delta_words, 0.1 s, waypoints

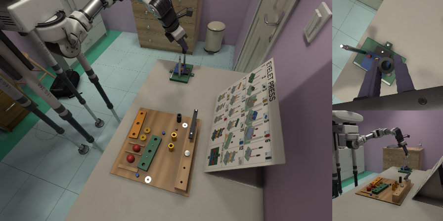R 69 422 691, 45 87 20, 40 0 -91, 20. Base. Camera 639, -4 81 59, 100 5 0

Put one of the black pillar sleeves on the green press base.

R right 14 up 1 away 101 ccw 2 close 20 B500500500
